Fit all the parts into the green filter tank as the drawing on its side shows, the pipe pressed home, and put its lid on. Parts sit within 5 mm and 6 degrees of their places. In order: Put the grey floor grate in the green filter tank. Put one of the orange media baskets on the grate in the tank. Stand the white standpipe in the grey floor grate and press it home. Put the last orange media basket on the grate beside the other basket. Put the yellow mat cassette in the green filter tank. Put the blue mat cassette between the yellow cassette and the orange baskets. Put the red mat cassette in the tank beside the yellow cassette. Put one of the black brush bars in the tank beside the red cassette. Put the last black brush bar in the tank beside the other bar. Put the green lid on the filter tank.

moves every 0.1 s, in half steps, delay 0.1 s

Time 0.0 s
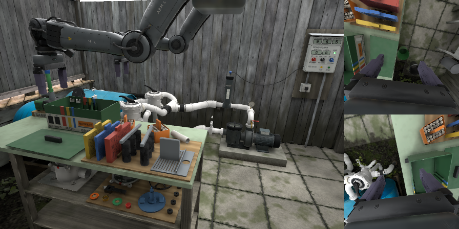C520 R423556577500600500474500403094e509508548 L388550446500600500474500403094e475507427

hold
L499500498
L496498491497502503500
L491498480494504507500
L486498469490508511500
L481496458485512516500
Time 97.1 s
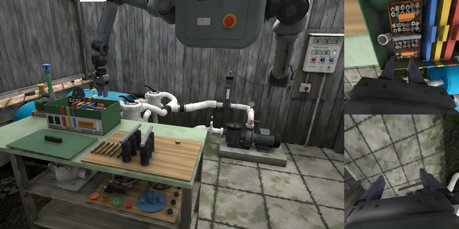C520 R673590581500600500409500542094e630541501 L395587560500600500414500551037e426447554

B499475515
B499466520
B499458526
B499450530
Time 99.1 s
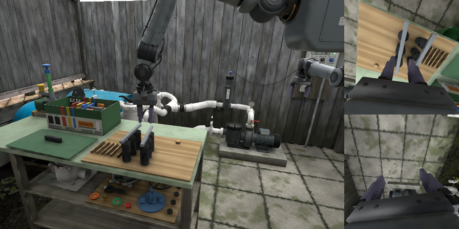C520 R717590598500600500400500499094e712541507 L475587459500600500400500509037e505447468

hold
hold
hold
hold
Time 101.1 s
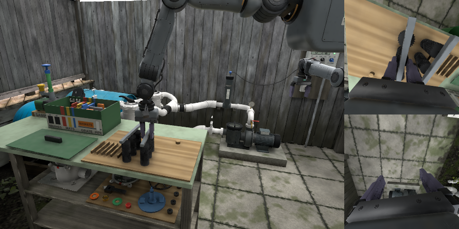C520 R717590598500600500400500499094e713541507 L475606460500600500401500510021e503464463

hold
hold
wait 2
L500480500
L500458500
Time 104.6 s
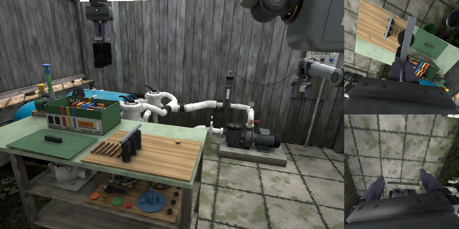C520 R717590597500600500400500499094e712541507 L426505484500600500400500503014e513429471

B505527492
B506536489
B507544487
B509550485
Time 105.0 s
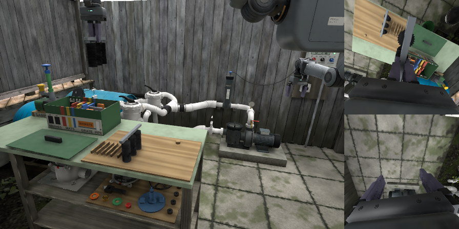C520 R709590598500600500400500501094e703541507 L416505491500600500400500505014e503429476

B510556483
B511561481
B511564480
B512566480
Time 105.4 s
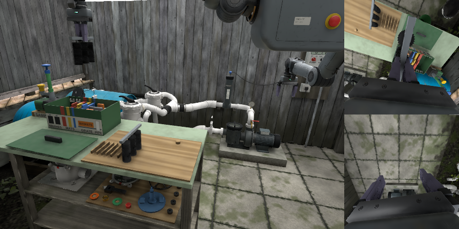C520 R692590598500600500400500506094e681541509 L394505507500600499401500510014e480429488

B512567480
B512566480
B511565480
B510561481
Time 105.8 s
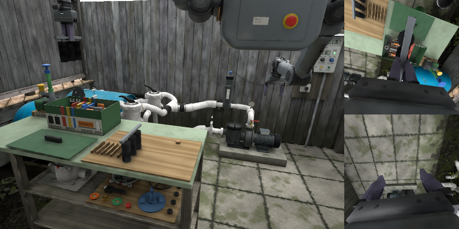C520 R672590601500600500401500512094e655541512 L368505528500600499401500516014e453429504

B510557483
B509551484
B508545486
B506537489
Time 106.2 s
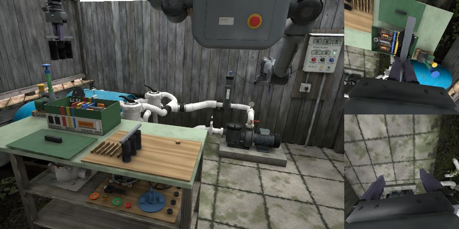C520 R654590604500600500402500518094e633541516 L347505547500600500402500522014e430429519

B505529491
B503517494
B502506497
hold
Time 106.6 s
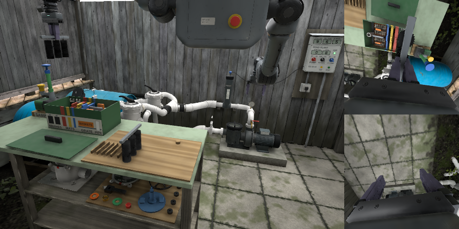C520 R645590606500600500402500521094e622541518 L336505558500600500403500524014e419429527

hold
hold
hold
hold
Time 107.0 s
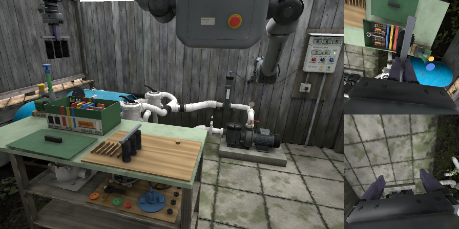C520 R646590605500600500402500521094e622541518 L337505558500600500403500524014e420429527

hold
R500504500 L500504500
R500512500e500512500 L500512500e500512500
R500524500e500526500 L500522500e500524500
R499532498e500536500 L500530500e500534500
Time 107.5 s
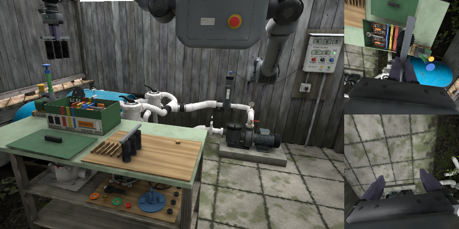C520 R646591606500600500402500521094e622542518 L337506559500600500403500524014e419430527

R500538500e500538500 L500536500e500538500
R500546500e500540500 L500546500e500542500
R500552500e500542500 L500552500e498544501
R500548500e500542500 L500546500e500542500
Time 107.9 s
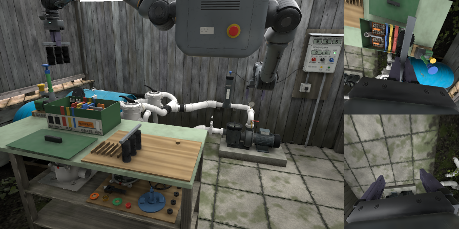C520 R646600606500600500402500521094e622550518 L337515558500600500403500525014e419438527

R500540500e500542500 L499538498e500540500
R498540501e500542500 L500540500e500542500
R500544500e500542500 L500544500e500542500
R500540500e500540500 L500540500e500540500
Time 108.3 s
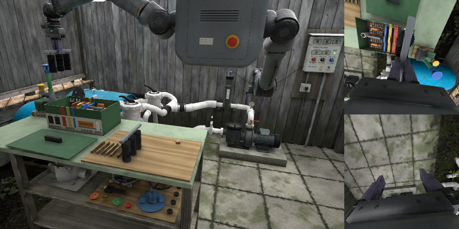C520 R646610606500600500402500521094e622560518 L337525558500600500403500524014e419448527

R500536500e500540500 L500534500e500538500
R498538501e500540500 L500538500e500540500
R500540500e500540500 L500538500e500540500
R500540500e500540500 L500540500e500540500
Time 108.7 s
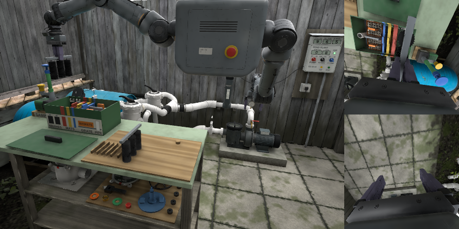C520 R646619605500600500402500521094e622569518 L337534558500600500403500525014e419457527

R500540500e500540500 L498538501e500540500
R500542500e500540500 L500540500e499540498
R500542500e500540500 L500540500e500540500
R500538500e500540500 L500538500e500540500
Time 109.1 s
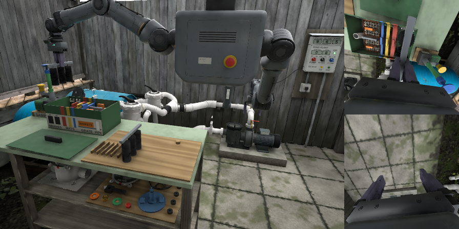C520 R646628605500600500402500521094e622578518 L337543558500600500403500525014e419466527

R500536500e500540500 L500536500e500538500
R500540500e500540500 L500538500e500538500
R498538501e500540500 L500538500e500540500
R498540501e500540500 L500540500e500540500
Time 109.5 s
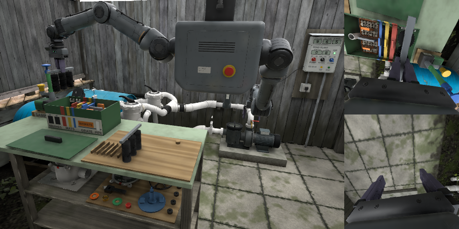C520 R646637605500600500402500521094e622586518 L337552558500600500403500524014e419474527

R500540500e500540500 L498538501e500540500
R502540499e500540500 L500538500e500540500
R500536500e500540500 L500536500e502538499
R500528500e500540500 L500528500e502536499
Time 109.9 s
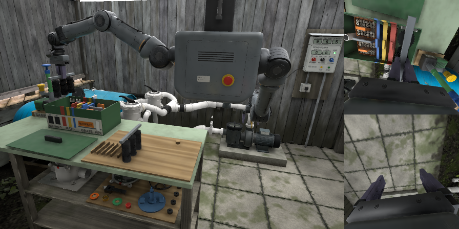C520 R646646605500600500402500521094e622595518 L337561559500600500403500525014e419483527

R498518501e500530500 L500518500e502526499
R500510500e500514500
L498500501
hold
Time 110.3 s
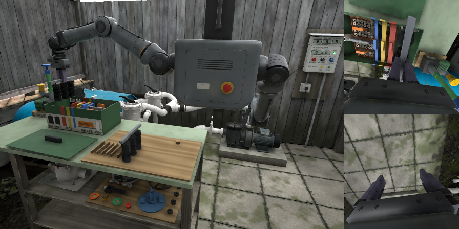C520 R646650605500600500402500521094e622602518 L337565558500600500403500525014e420489527

hold
hold
L505514506
L509530511
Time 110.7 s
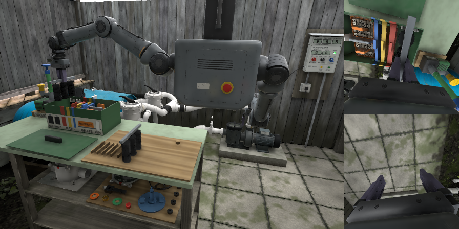C520 R646650605500600500402500521094e622601518 L337565559500600500403500524014e419489527

L509546509
L504558505
L500570500
L500576500
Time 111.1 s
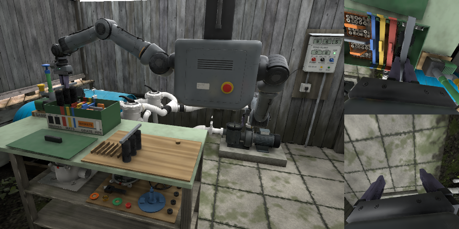C520 R646650605500600500402500521094e622601518 L338577560500600499403500524014e419492529

L500576500
L500570500
R498500501 L498558501
L498548501
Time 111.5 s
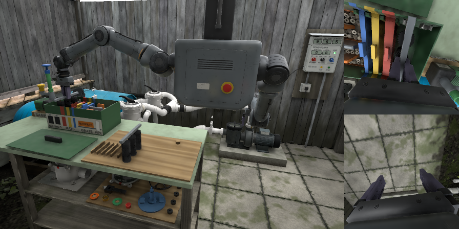C520 R646650605500600500402500521094e622601518 L339593560500600499403500524014e416499530

L500540500
L500534500
L500530500
L500526500
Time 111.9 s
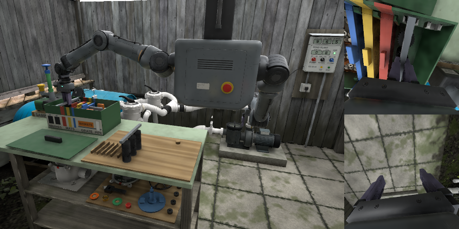C520 R646650606500600500402500521094e622601518 L338602560500600499403500524014e414505531

L500516500
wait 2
L500502500500500500510
L500502500500500500506
hold
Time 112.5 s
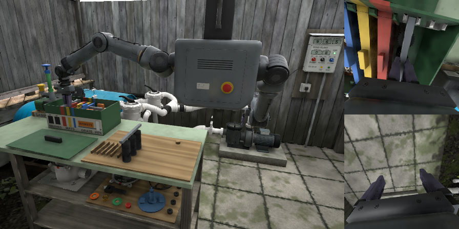C520 R646650606500600500402500521094e622601518 L338604560500600500403500525014e413507531

hold
L500498500
L500480500
L503460501
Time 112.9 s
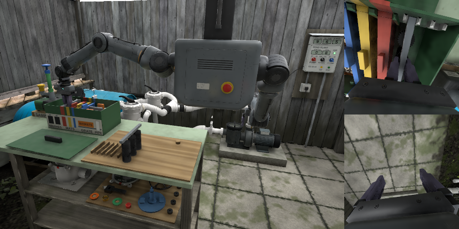C520 R646650605500600500402500521094e622601518 L338604560500600500403500524020e413507531

L515438504
L530426508500502500517
L541440512507510497500
L551466514514518492500
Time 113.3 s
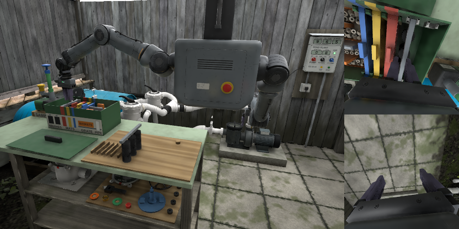C520 R646650605500600500402500521094e622601518 L342592561499600500403499525020e417496531

L560484516517524490500
L569490521519526489500
L579496523519528489500
L584498525519528489500e518466481
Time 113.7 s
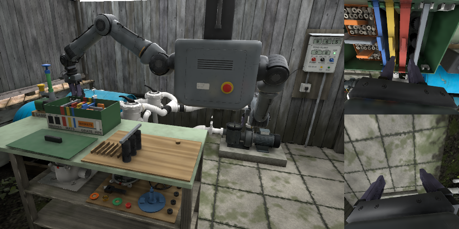C520 R646650605500600500402500521094e622601518 L355587565507599512409501541037e421485525

L585500523519526489500e517470484
L580500521517524490500
L561498518515520493500
L541498512511514495500
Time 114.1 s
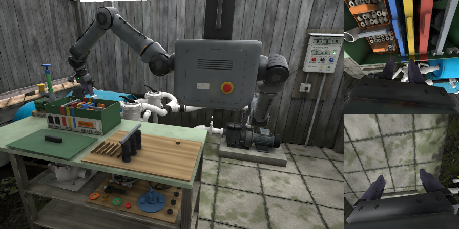C520 R646650606500600500402500521094e622601518 L373587570517596523419501558037e424479521

L522498505
L507500501501502497500
hold
hold
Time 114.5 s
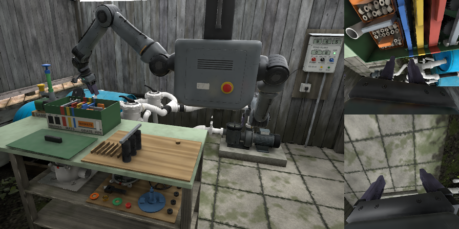C520 R646650605500600500402500521094e622601518 L379586571521594527423500564037e425477519

hold
hold
L502502499
hold
hold
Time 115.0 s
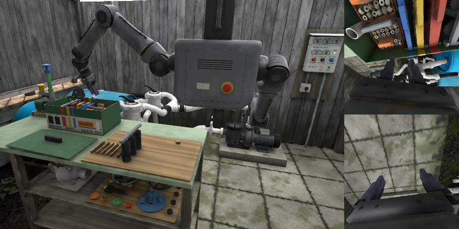C520 R646650606500600500402500521094e622601518 L379586571522594526423500564037e425477519

hold
B499497501
B498491505
B496483510
B493474515
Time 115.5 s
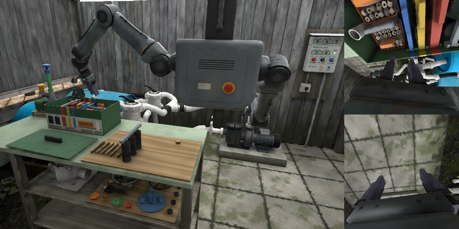C520 R646650606500600500402500520094e623601518 L380586569521594527422500563037e426477517

B491465520
B490457525
B488450529
B487444532
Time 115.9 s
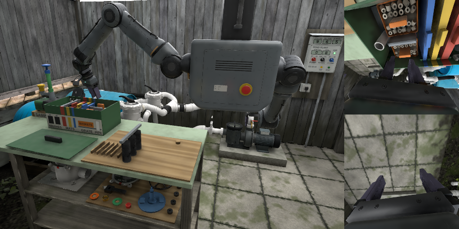C520 R653650605500600500401500513094e634601516 L390586550520594528418500557037e437477504

B486440535
B485437537
B485435538
B485434538
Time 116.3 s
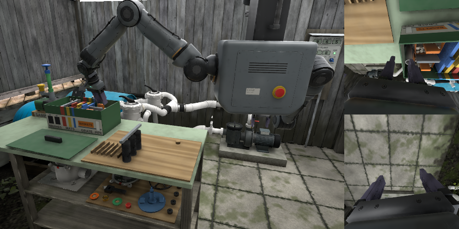C520 R664650604500600500400500502094e654601514 L408586521516594530412500548037e460477481

B485434538
B485436538
B486439536
B487443533
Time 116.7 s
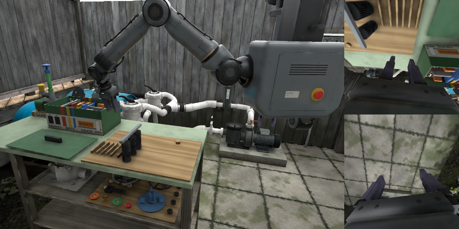C520 R676650605500600500400500491094e676601514 L432587493513594532407500538037e487477459

B488448530
B489455526
B491463522
B493471517
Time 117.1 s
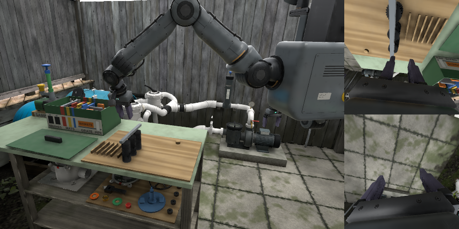C520 R685650606500600500402500482094e694601517 L451587473510594533404500529037e511477443

B495480512
B497488507
hold
hold
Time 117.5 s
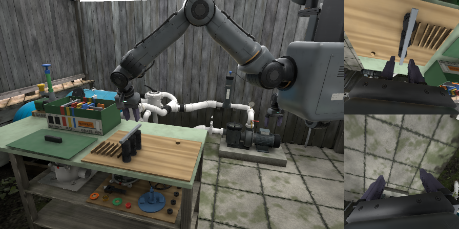C520 R688650607500600500402500479094e701601518 L459587467509594533403500526037e522477438

L498498501
hold
hold
hold
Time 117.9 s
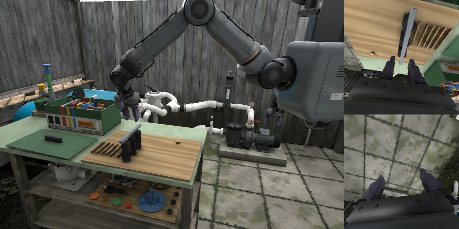C520 R687650607500600500402500479094e701601518 L458586467509594533404500526037e522477438

hold
L497518499
L495536498
L493542499
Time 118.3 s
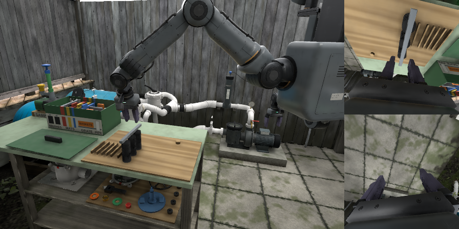C520 R687650607500600500402500479094e701601518 L458589467509594533404500526037e521478438

L493536499
L495522498500498500500
hold
hold
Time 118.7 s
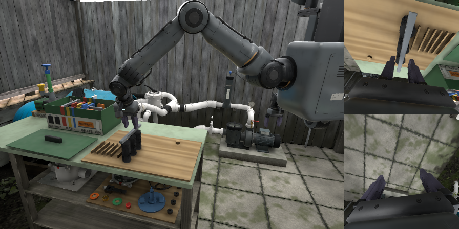C520 R687650607500600500402500479094e701601518 L457595466509594533403500526037e518483438

hold
hold
hold
L498500501
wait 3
L500516500
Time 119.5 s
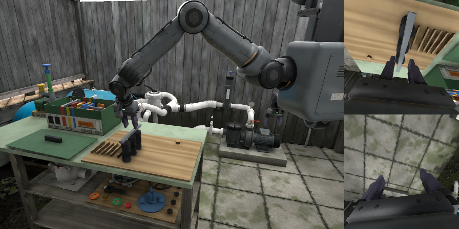C520 R687650607500600500402500479094e701601518 L456595466509594533403500525037e517483438

L500534500500500500472
L502542499
L500538500
L500524500
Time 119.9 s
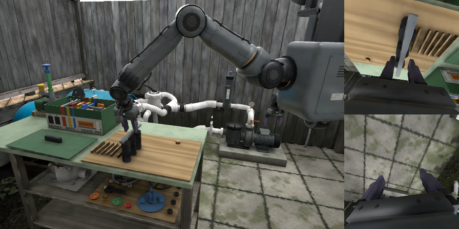C520 R687650607500600500402500479094e701601518 L457601466509594533403500525037e515487438

hold
hold
hold
hold
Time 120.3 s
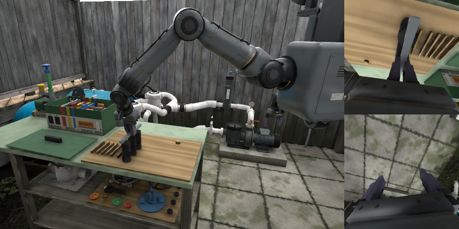C520 R687650607500600500402500479094e701601518 L457604466509594533403500525014e514489438

hold
L500480500
L500456500
L498428501e526456504
L497408499e534450502
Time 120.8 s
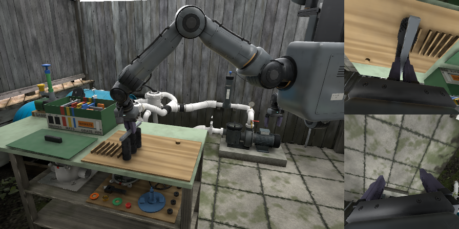C520 R688650607500600500402500479094e701601518 L457600466509594533403500525014e516486437

L493398499e538450496
L488398497
L468404493500496500500
L447418489501490502500
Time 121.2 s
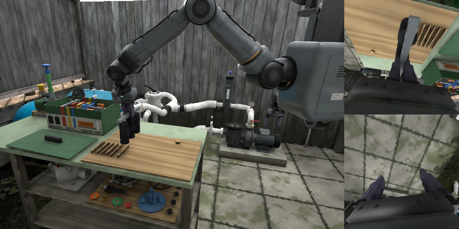C520 R688650607500600500402500479094e701601518 L455579466509594533403500525014e523475437

L425440486501480502500
L409462484501470502500
L399480480500468504500
L395494478500470504500
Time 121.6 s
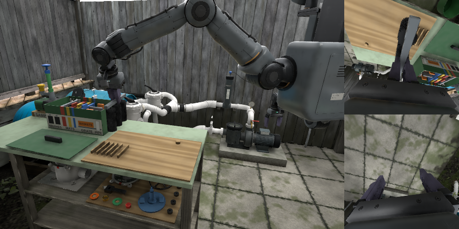C520 R687650607500600500402500479094e701601518 L440565463503594534401499511014e521479433

L396500479500472504500
L401500481500474504500
L421500486500478504500
L444504488500484504500
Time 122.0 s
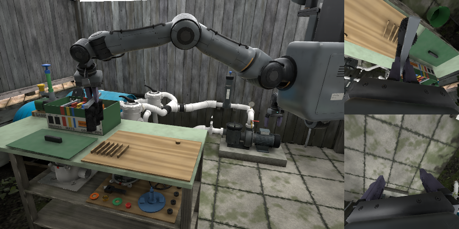C520 R687650607500600500402500479094e701601518 L418564459494594534401497490014e510497435

L470502492501492502500
hold
hold
hold
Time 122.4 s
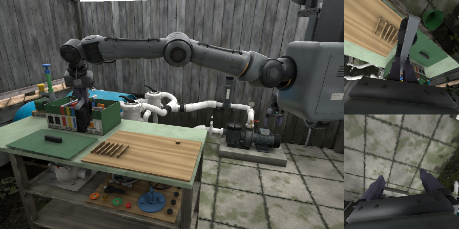C520 R688650607500600500402500479094e701601518 L410564457490594533402496482014e506509438

B500502499
L500500500 B501509495
B502518490
B502528485
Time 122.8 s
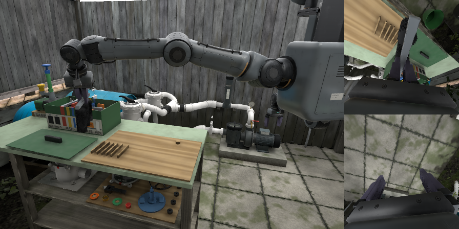C520 R688650607500600500402500479094e700601518 L409565458490594533402496483014e505509438

B503536480
B504544475
B505550472
B506556469
